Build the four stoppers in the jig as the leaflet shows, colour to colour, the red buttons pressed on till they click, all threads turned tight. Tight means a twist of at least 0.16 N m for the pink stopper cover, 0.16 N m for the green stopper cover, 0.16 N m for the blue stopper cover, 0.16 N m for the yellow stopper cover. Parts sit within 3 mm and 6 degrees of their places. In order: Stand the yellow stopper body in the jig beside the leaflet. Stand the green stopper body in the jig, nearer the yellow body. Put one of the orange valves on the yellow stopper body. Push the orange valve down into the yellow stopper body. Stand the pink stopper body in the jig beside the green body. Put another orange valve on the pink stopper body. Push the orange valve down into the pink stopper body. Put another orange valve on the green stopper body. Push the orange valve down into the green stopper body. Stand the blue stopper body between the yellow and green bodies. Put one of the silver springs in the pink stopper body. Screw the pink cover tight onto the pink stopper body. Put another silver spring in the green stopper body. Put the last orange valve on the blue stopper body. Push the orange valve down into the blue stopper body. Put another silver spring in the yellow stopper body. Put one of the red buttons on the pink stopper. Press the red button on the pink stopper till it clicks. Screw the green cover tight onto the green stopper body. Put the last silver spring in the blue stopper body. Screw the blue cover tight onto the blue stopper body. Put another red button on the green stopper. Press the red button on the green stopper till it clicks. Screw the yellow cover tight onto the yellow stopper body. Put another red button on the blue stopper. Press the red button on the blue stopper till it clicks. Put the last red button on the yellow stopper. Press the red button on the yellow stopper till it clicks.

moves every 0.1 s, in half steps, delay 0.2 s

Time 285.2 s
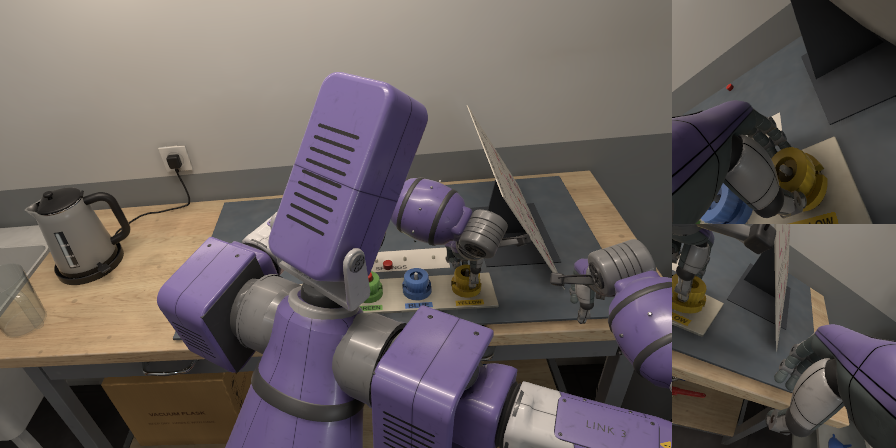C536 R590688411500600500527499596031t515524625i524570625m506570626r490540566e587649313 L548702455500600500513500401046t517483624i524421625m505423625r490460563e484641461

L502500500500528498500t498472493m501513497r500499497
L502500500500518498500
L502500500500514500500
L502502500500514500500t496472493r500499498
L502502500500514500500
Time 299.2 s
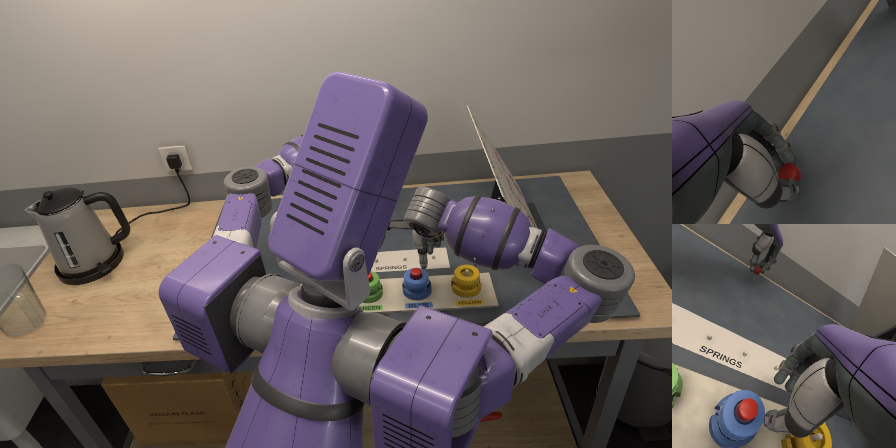C536 R528688458500600500522500597030t516523625i524568625m506568625r490540566e582653391 L505700546500600500445500416017t515470624i524438625m507437625r490459558e434650479

R593486431500502498500e542496382 L554472387e496472500
R594492429500502498500e534498374 L552480385498500502500
R592494429500502500500e521496371 L554480383
R594496429498502500500 L554484381
R594496429498504500500 L554484383
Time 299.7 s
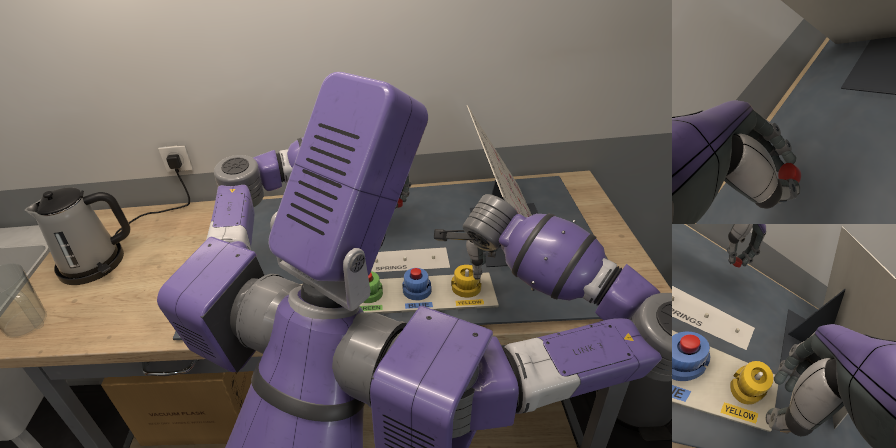C536 R553684439500600501524499597028t515525624i524568625m506568625r490540566e594651361 L519692517500600501446500416017t515470624i524438625m507437625r490458556e431643478

R594500429 L554486385
R594502429 L556486385e560480495
R589506433500502498500 L556490381e572474490
R577510440 L554492383
R562514455 L550494389
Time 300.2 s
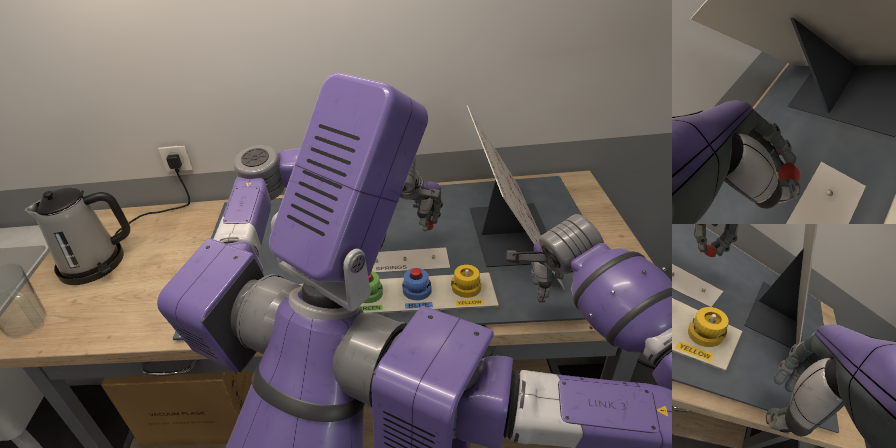C536 R578684420500600500526500597028t515525624i524568625m506568625r490540566e593651328 L533688485500600500445500416017t515470624i524438625m507437625r490458556e443638477

R542522468500502500500 L545504402
R523518483 L534510426
R510510493 L525516447
L514514469e524498491
L505508490
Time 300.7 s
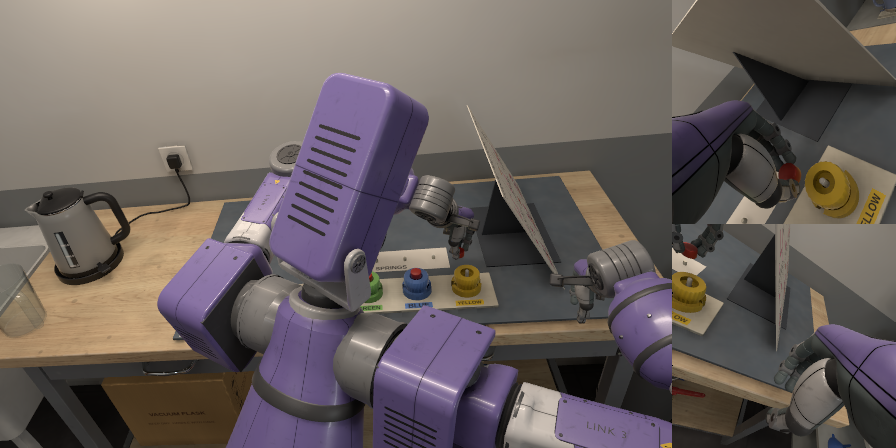C536 R590688410501600501527499596028t515525624i524568625m506568625r490540566e587650313 L545689459499600500446500416017t515470624i524438625m507437625r490458556e463636472

hold
hold
hold
L500502500
L502506498
L504510498
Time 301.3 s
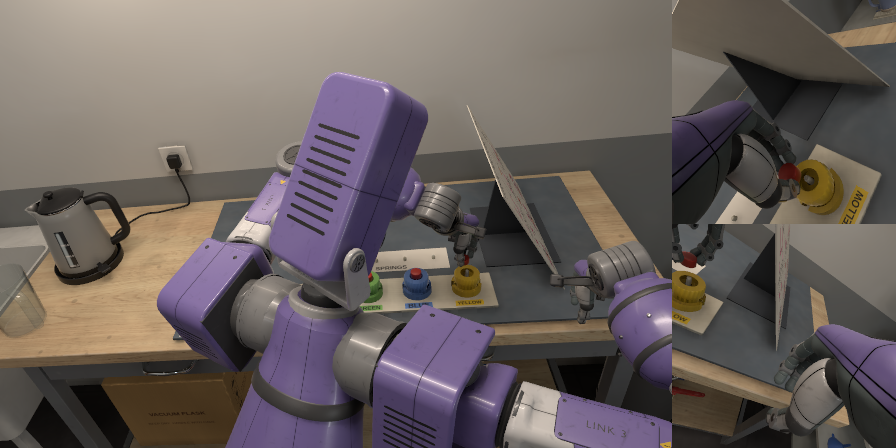C536 R590688411501600500527499596028t515525624i524568625m506568625r490540566e587649312 L546690456499600500445500416017t515470624i524438625m507437625r490458556e466636471

L506512498
L506512498
L504510498
L504510498
L504510498
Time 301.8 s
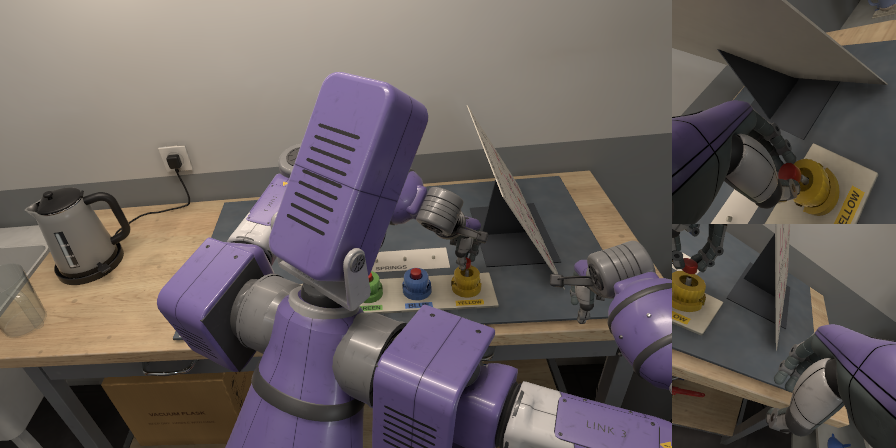C536 R590688411501600500527499596028t515525624i524568625m506568625r490540566e587649312 L547693456499600500445500416017t515470624i524438625m507437625r490458556e467637471

L504512500
L502512500
L500510500
L498510500
hold
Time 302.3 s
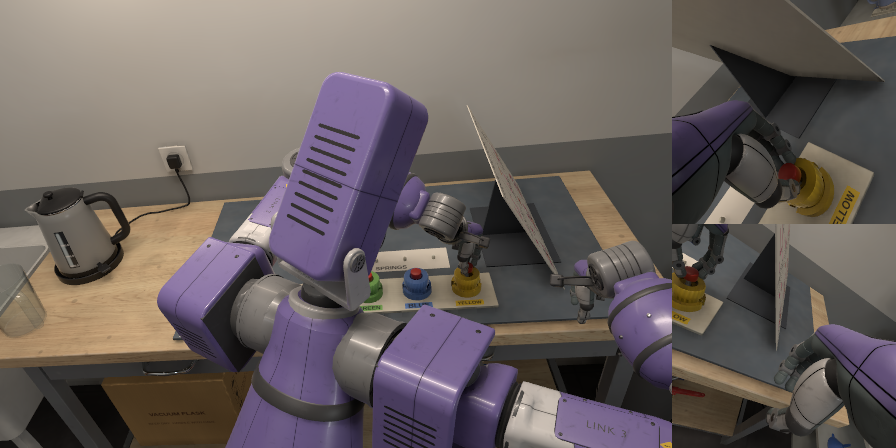C536 R590688411501600500527499596028t515525624i524568625m506568625r490540566e587649312 L548695455499600500445500416017t515470624i524438625m507437625r490458556e468639471

hold
hold
Lt500493498i499503499m500503499r500499500
Lt500501500i500501500m500501500r500500501
Li500499500m500499500r500501500
Lt500501500i500498500m500498500
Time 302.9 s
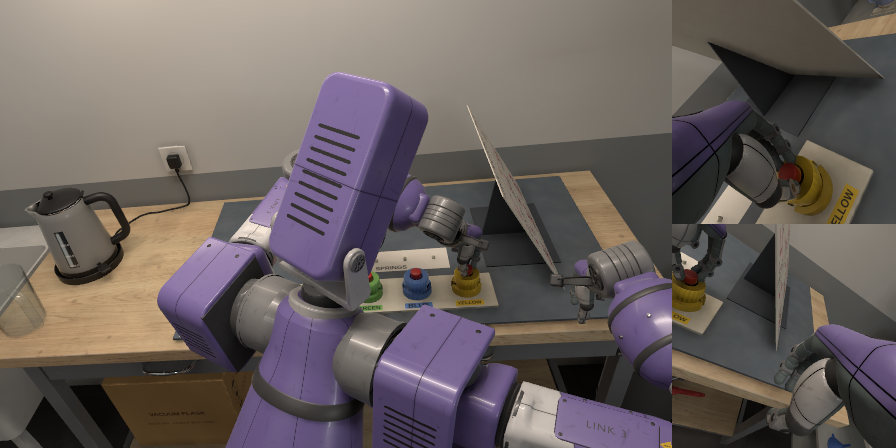C536 R590688411501600500527499596028t515525624i524568625m506568625r490540566e587649312 L548697455499600500445500416017t515470624i524438625m507437625r490458556e468640471

Lt500501500i500497500m500497500r500500499
Lt500502500i500497500m500497500
Lt500503500i500497500m500497500r500500501
Lr500501505
Li500498500r500502506
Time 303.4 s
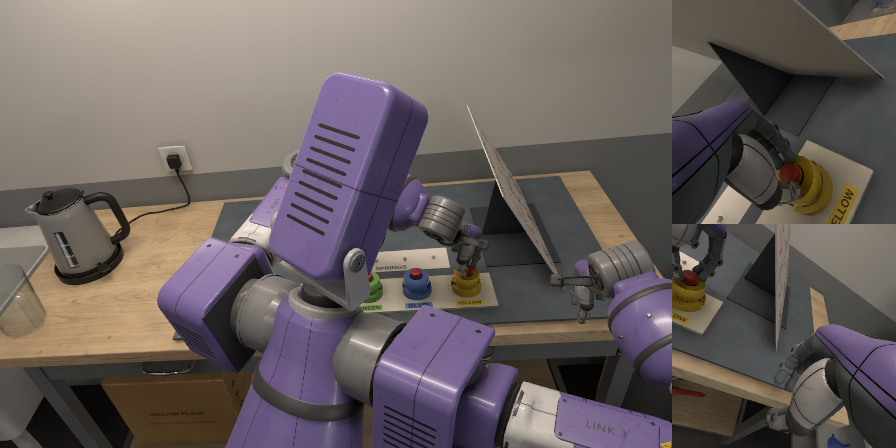C536 R590688411501600500527499596028t515525624i524568625m506568625r490540566e587649312 L548697455499600500445500416023t515472624i524435625m507434625r490458556e468640471

Lr500501506
L500494500r500500505
L500484500r500500504
L504476506i499500500
L511476513
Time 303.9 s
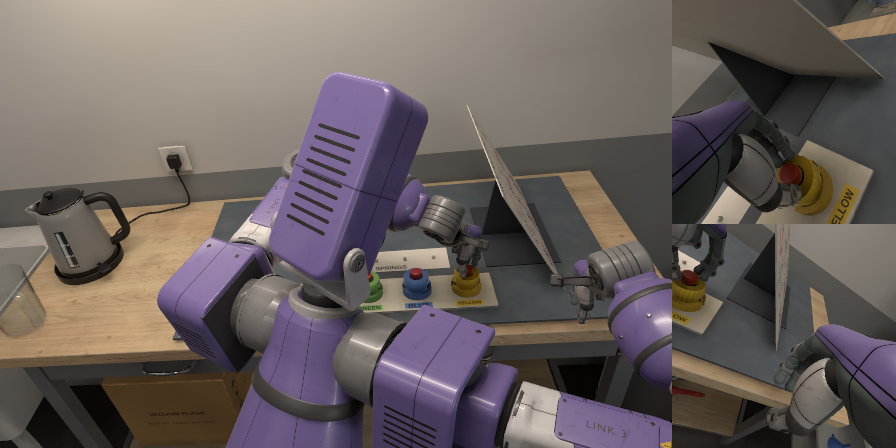C536 R590688411501600500527499596028t515525624i524568625m506568625r490540566e587649312 L548696455499600500445500416027t515475624i524432625m507432625r490460563e468639471

L513486519
L515496523
L513504521
L507510510
L502512502
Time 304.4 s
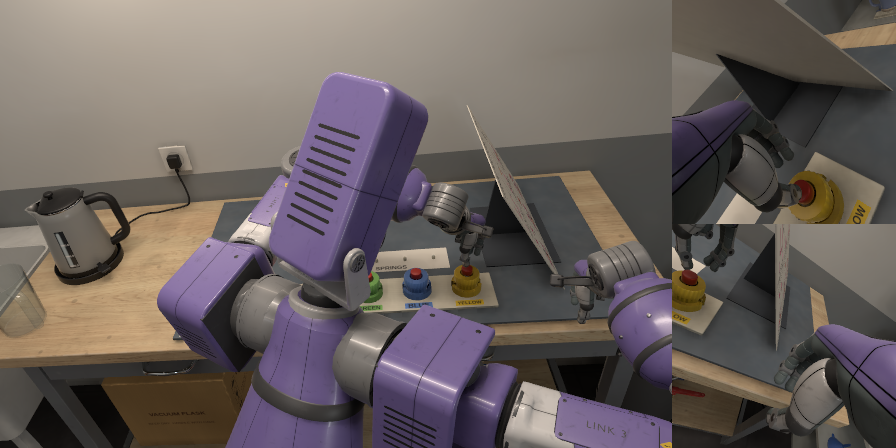C536 R590688411501600500527499596028t515525624i524568625m506568625r490540566e587649312 L550692459499600500445500416028t515475624i523432625m507432625r490460566e469638470

L500512500
L500512500e500500500
L500512500e500500500
L500518500e502506500
L500522500
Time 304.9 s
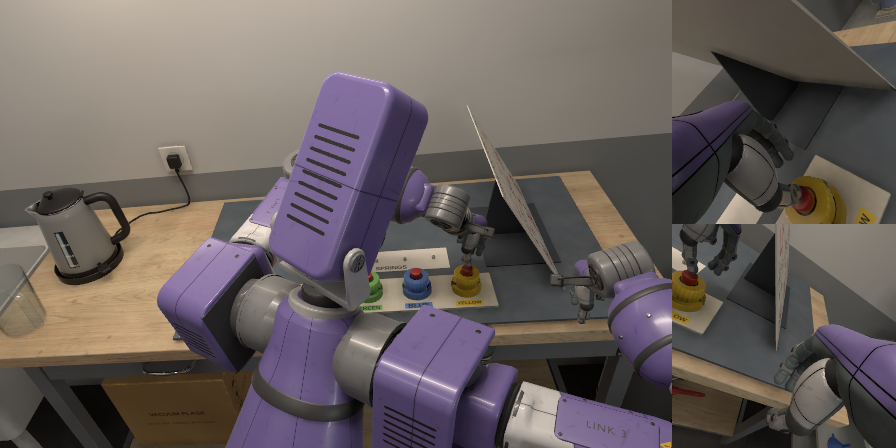C536 R590688411501600501527499596028t515525624i524568625m506568625r490540566e587649312 L552694461500600500445500416027t515474624i523432625m507432625r490460566e469639470

L498524500
hold
hold
L498498502t500502501
L494478506502502500500
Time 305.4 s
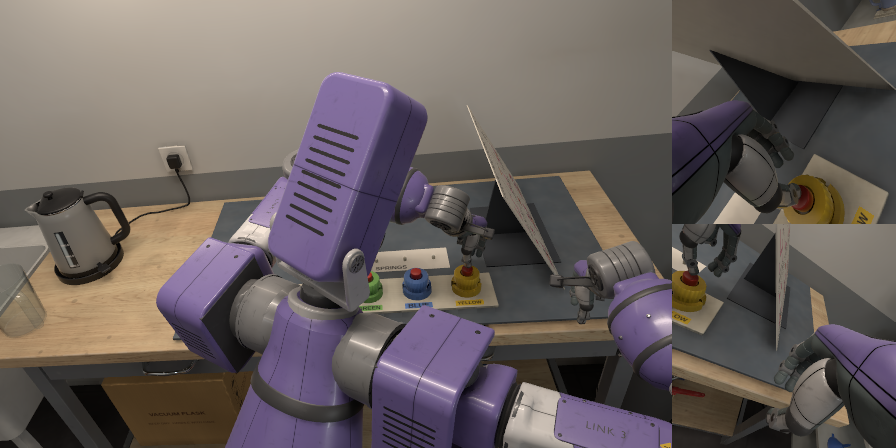C536 R590688410501600501527499596028t515525624i524568625m506568625r490540566e587649312 L552695460500600499445499416027t515474624i523432625m507432625r490460566e469639470

L481460525502512498500
L462454544502522500500
L445464563500532500500t500499500e403488529
L434476574500542500500e387498528
L428484582500546500500e381508522
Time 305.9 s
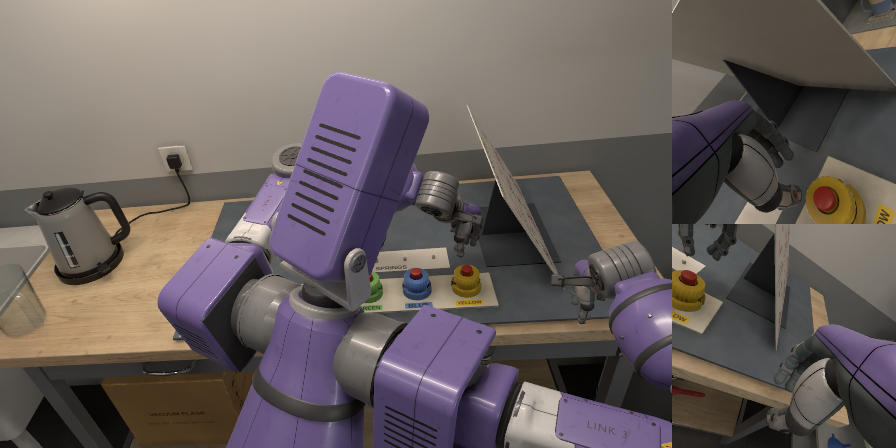C536 R590688411501600501527499596028t515525624i524568625m506568625r490540566e587649312 L547688466499600500439500421029t515476625i523432625m507432625r490460566e461637473

L428488584500546500500
L426490586500548500500
L428494584500548500500
L428498586500548500500
L430502584500548500500e452522494
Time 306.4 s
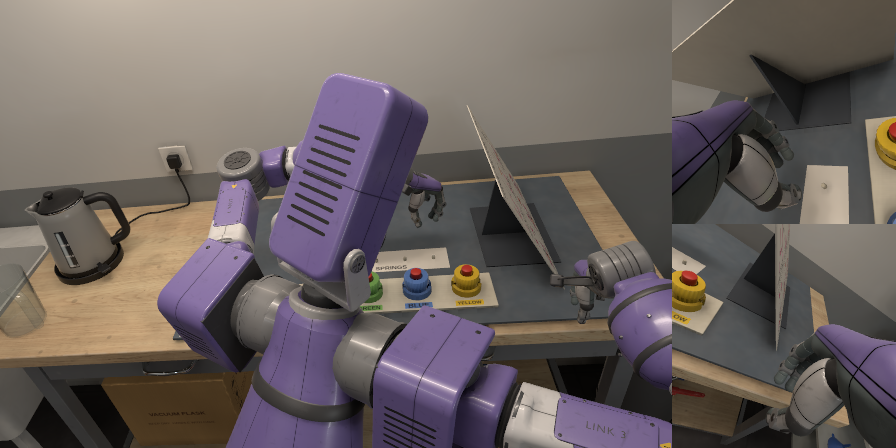C536 R590688411501600501527499596028t515525624i524568625m506568625r490540566e587650312 L529684487500600500412500453028t515475625i523432625m507432625r490460566e432639478

L436508575500542500500e470520496
L443512565502538500500e486518499
L458520546502528500500
L472524532500518502500
L487516515500508502500
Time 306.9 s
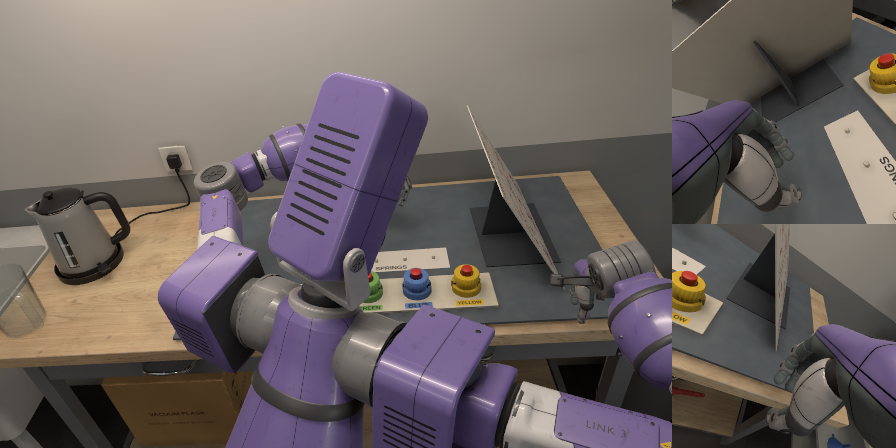C536 R590688411501600501527499596028t515525624i524568625m506568625r490540566e587649312 L511684508500600500400500492028t515475625i523432625m507432625r490460566e420646477

hold
L500500500
hold
hold
hold
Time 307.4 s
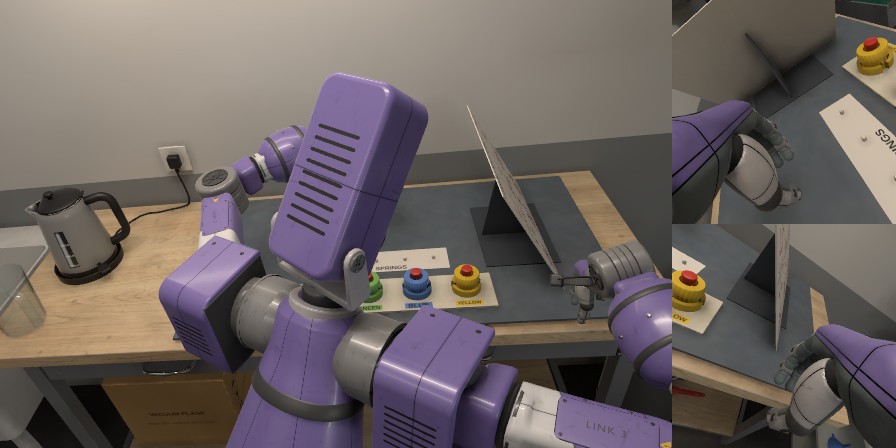C536 R590688411501600500527499596028t515525624i524568625m506568625r490540566e587649312 L507688512500600500400500500028t515475625i523432625m507432625r490460566e420648477

hold
hold
hold
hold
hold
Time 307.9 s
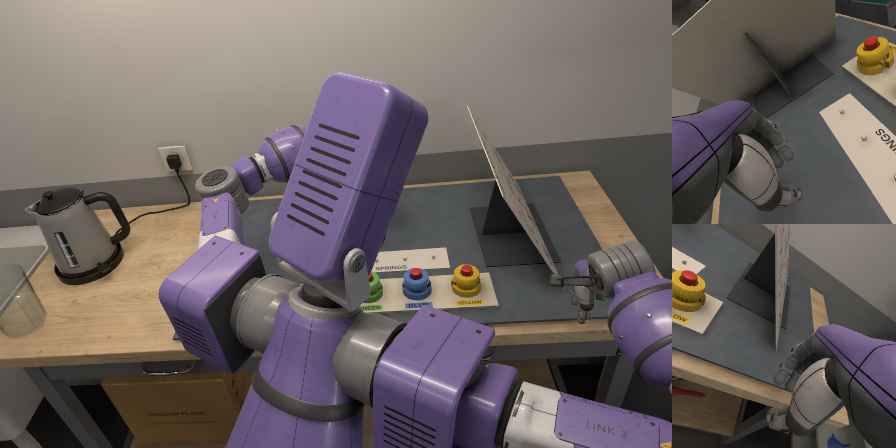C536 R590688411501600500527499596028t515525624i524568625m506568625r490540566e587649312 L507688512500600500400500500028t515475625i523432625m507432625r490460566e420648477

done
